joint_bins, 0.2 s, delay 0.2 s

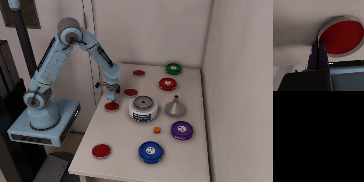R joints -5 28 26 128 -33 34 36, 408 172 21, -1 0 -100, 8 -100 0, 1. Torso joints 424. Base. Camera 736 -932 890, -14 81 -58, 99 17 0

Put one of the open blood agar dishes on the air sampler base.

131 126 131 127 128 131 121 0 128 128 128 128
